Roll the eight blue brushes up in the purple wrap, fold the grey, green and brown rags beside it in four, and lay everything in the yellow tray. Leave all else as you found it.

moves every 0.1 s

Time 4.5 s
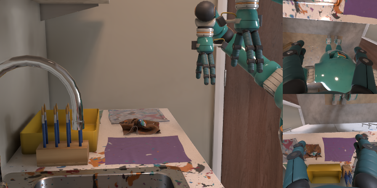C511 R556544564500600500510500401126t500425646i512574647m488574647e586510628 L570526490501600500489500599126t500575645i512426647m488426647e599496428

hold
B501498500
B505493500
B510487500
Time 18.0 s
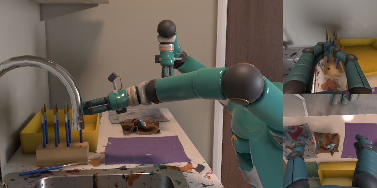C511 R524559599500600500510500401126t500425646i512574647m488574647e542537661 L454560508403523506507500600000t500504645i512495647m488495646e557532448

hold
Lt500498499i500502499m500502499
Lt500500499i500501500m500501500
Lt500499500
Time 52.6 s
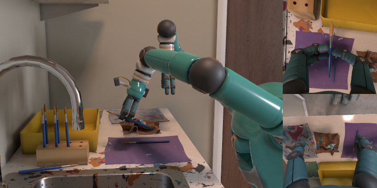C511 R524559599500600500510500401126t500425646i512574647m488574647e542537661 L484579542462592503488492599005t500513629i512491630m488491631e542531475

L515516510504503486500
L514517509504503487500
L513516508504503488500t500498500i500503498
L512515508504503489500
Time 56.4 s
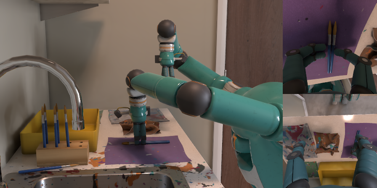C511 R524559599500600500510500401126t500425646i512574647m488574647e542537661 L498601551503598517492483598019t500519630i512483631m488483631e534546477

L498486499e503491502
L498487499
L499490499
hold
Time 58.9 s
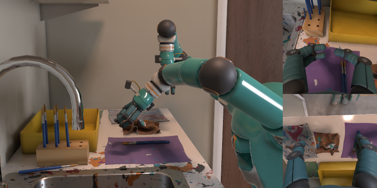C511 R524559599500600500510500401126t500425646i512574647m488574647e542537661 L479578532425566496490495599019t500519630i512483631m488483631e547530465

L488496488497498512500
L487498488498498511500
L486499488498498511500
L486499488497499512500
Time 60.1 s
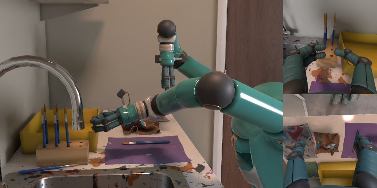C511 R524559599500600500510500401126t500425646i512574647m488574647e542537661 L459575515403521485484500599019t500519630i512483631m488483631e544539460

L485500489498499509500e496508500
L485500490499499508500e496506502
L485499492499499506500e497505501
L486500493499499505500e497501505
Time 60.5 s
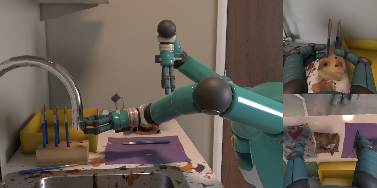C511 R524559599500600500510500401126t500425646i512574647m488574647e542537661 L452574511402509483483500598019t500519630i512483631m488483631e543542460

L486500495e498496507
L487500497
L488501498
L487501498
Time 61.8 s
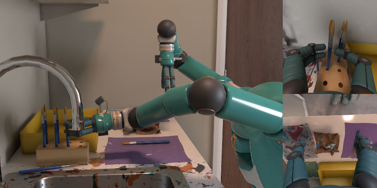C511 R524559599500600500510500401126t500425646i512574647m488574647e542536661 L440575508402507482482500598019t500519630i512483631m488483631e540542464

hold
Li500505500m500506500
Lt500496500i500505500m500506500
Li500505500m500501500
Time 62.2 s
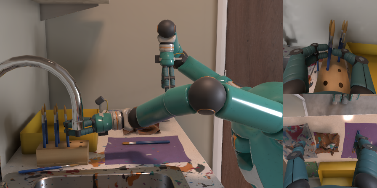C511 R524559599500600500510500401126t500425646i512574647m488574647e542536661 L440575508402507482482500598006t500512630i512489631m488489632e540542464

Lt500501499i500505500m500500499
Lt500500499i500501500m500502499
Lt500498498i500501498m500504498
Lt500497498i500501498
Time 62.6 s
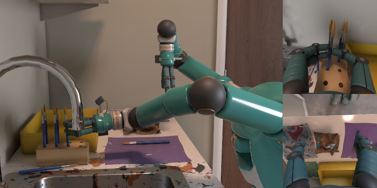C511 R524559599500600500510500401126t500425646i512574647m488574647e542536661 L440575508402507482482500598006t500513629i512491631m488489631e540542464

hold
Li500502499
hold
Lt500498499
L500497500
L500493500
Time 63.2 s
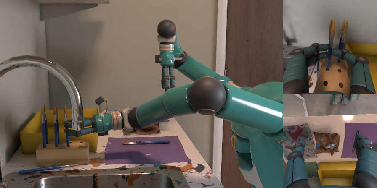C511 R524559599500600500510500401126t500425646i512574647m488574647e542536661 L440575508402507482482500598005t500512629i512491630m488489631e541542464

L500488500
L500486500
L500483500
L500481500e505489501
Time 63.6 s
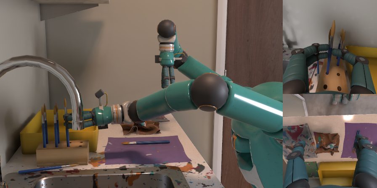C511 R524559599500600500510500401126t500425646i512574647m488574647e542536661 L440568508402507482482500598005t500512629i512491630m488490631e542539464

L500481500e505489501
L500482500e505491500
L500484500e504493500
L500487500e503494500
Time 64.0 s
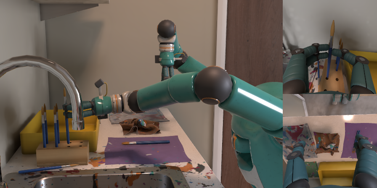C511 R524559599500600500510500401126t500425646i512574647m488574647e542537661 L440561508402507482482500598005t500512629i512491630m488490631e544535464

L503490501500500499500
L507494503501500497500
L512497505501501494500
L515497506501501492500
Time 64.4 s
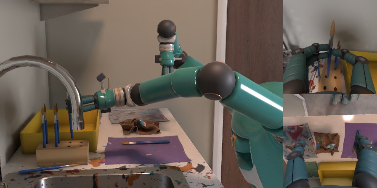C511 R524559599500600500510500401126t500425646i512574647m488574647e542536661 L443558509402512483483500599005t500512629i512491630m488490631e546532463

L517497508502501491500
L518497509503501490500
L519498509502502489500
L518498509502502489500
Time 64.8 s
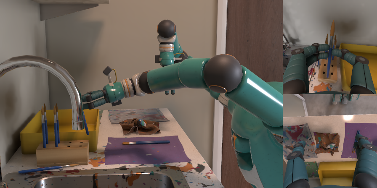C511 R524559599500600500510500401126t500425646i512574647m488574647e542536661 L451557513405526486485499599005t500512629i512491630m488490631e550528462

L517499510503501489500e505495499
L516503510503501488500e501501498
L516506511502502488500e498505497
L516508511502502487500e497504499
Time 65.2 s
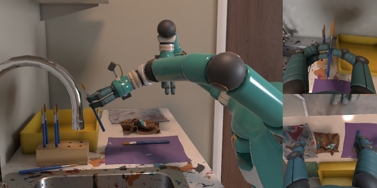C511 R524559599500600500510500401126t500425646i512574647m488574647e542537661 L459558518410543489487498599005t500512629i512491630m488490631e551527461

L516509511503501486500
L517509512503501486500
L517511513503502486500
L517512513504502486500
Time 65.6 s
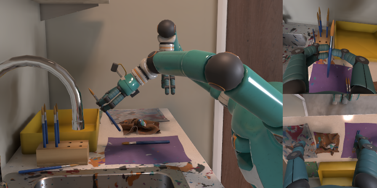C511 R524559599500600500510500401126t500425646i512574647m488574647e542536661 L466563523421561494489496599005t500512629i512491630m488490631e550527462

L517513513504502485500
L517513513503502484500
L517514514503502484500
L517515514503502485500
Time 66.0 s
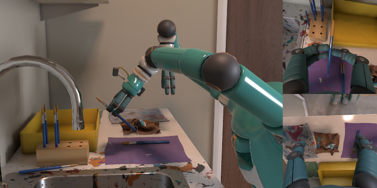C511 R524559599500600500510500401126t500425646i512574647m488574647e542536661 L475569529437578500490493599005t500512629i512491630m488490631e548528465

L516516513503502485500
L516515513503502485500
L516516513504502485500
L515516513504502486500e494505507
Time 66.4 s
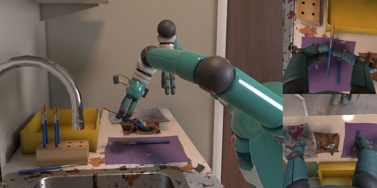C511 R524559599500600500510500401126t500425646i512574647m488574647e542536661 L482576535457590506492490599005t500512629i512491630m488490631e545530468

L514516513503502486500
L514517512503502486500
L514517511503502487500
L513516511502502488500
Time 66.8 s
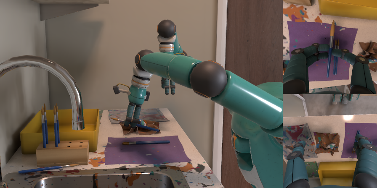C511 R524559599500600500510500401126t500425646i512574647m488574647e542537661 L489584541476596511492487599005t500512629i512491630m488490631e542533471

L512516510502502488500
L511516510503501489500
L510515509503501490500
L510514508502501491500
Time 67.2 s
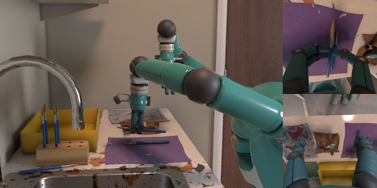C511 R524559599500600500510500401126t500425646i512574647m488574647e542537661 L494591546493599515492484598005t500512629i512491630m488490631e539538474

L509514507501501492500
L508513506501501493500
L505512505501501495500
L502511502
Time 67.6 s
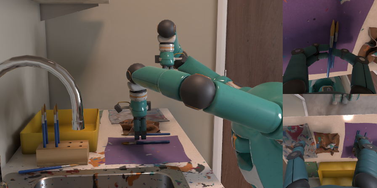C511 R524559599500600500510500401126t500425646i512574647m488574647e542537661 L498596548503598517492483598005t500512629i512491630m488490631e536542476

L500510500
L500509499
L500508500
L500507500
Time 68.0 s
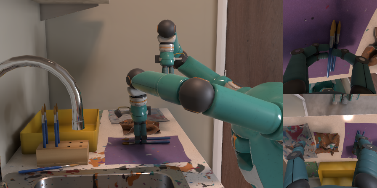C511 R524559599500600500510500401126t500425646i512574647m488574647e542537661 L498600548504598517492483598005t500512629i512491630m488490631e536544475

L500505500t500498500i500503498
hold
hold
hold
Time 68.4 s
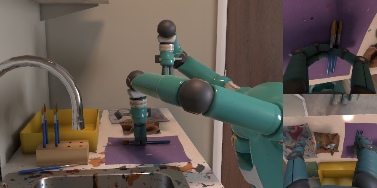C511 R524559599500600500510500401126t500425646i512574647m488574647e542537661 L498602548504598517492483598005t500513630i512492630m488490631e535545475

L500501500500497499500
L500502500501495499500t500498499i500501499m500502499e501497500
L500502500501496499500t500499500i500501500m500501500
Lt500501500i500499500m500499500
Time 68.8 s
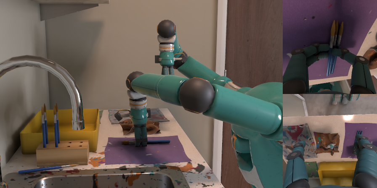C511 R524559599500600500510500401126t500425646i512574647m488574647e542537661 L498602548504598518487482598005t500513630i512491630m488490631e536544475

Lt500502500i500498500m500498500
Lt500504500i500496500m500496500
Lt500505500i500495500m500495500
Lt500505500i500494501m500494500
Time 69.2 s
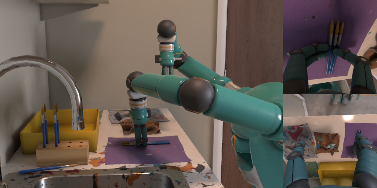C511 R524559599500600500510500401126t500425646i512574647m488574647e542537661 L498602548504598518486482597013t500517630i512488630m488486631e536544475

Lt500503499
Li500497500
Lt500499499i500498500
Lt500499500
Lm500500499
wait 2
L500499500
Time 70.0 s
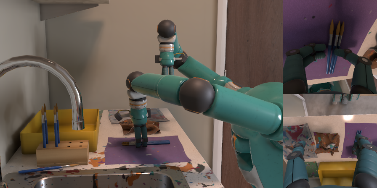C511 R524559599500600500510500401126t500425646i512574647m488574647e542537661 L498602548504598518486482597019t500519629i512483630m488482630e536544475

L499495500
L499491500
L499489499
L498487499
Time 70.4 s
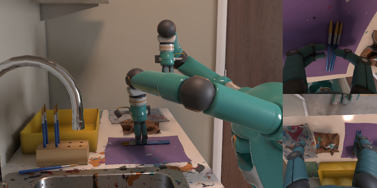C511 R524559599500600500510500401126t500425646i512574647m488574647e542537661 L498599548504598518486482597019t500519629i512483630m488482630e536543475

L498487499
L499490499
hold
L500498500
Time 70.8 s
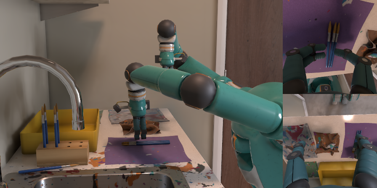C511 R524559599500600500510500401126t500425646i512574647m488574647e542537661 L497595548504598518486482597019t500519629i512483630m488482630e537541476

hold
hold
L498498499498499503500
L495496497497499507500
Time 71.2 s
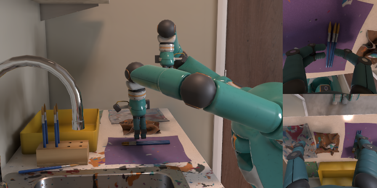C511 R524559599500600500510500401126t500425646i512574647m488574647e542537661 L497594548502598517486483598019t500519629i512483630m488482630e537541476

L494494496497498509500
L494493495497497510500
L494491495496498511500
L493491494495497513500
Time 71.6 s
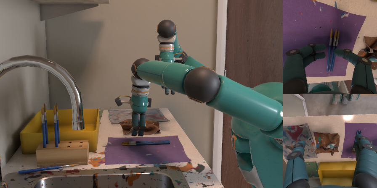C511 R524559599500600500510500401126t500425646i512574647m488574647e542537661 L494591545487598512485486598019t500519629i512483630m488482630e539536475

L491490494495497514500
L491490494495497515500
L491489493494496515500
L490489493494496516500
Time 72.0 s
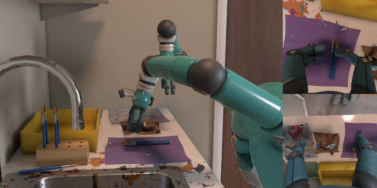C511 R524559599500600500510500401126t500425646i512574647m488574647e542537661 L489587542465594502483491598019t500519629i512483630m488482630e542531474

L489490493494496516500e508486502
L489490492494496516500e508486503
L489490492494497516500e506490503
L489491492494497516500e501497502
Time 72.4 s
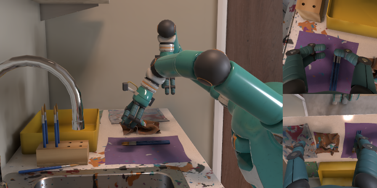C511 R524559599500600500510500401126t500425646i512574647m488574647e542537661 L484582539444582492479495598019t500519629i512483630m488482630e546526475

L489492493494496516500e497503502
L488493493494496515500e497503503
L488494493495497514500e499500504
L488493493495497514500
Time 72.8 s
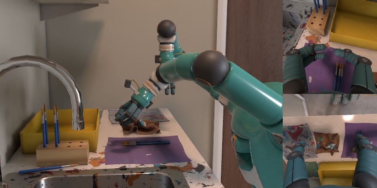C511 R524559599500600500510500401126t500425646i512574647m488574647e542537661 L478578535427566482474498597019t500519629i512483630m488482630e545526476

L486496493495497512500
L484498492496498511500
L482499491496498511500
L481499491496497511500
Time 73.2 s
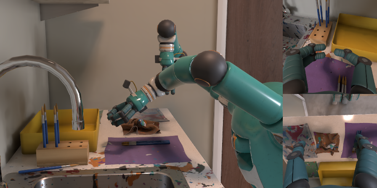C511 R524559599500600500510500401126t500425646i512574647m488574647e542537661 L471577531418551475471500596019t500519629i512483630m488482630e543527478

L480499492496497511500
L480499492496497512500
L479499491496498512500
L479499491496498511500
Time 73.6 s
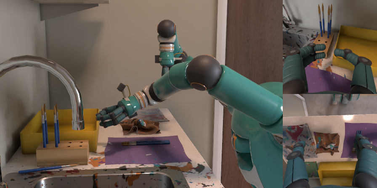C511 R524559599500600500510500401126t500425646i512574647m488574647e542537661 L462576527411534469467501594019t500519629i512483630m488482630e541530481

L479499491496498510500e495506508
L478499491496498510500
L479499492497498510500
L479500491497498509500e495506511
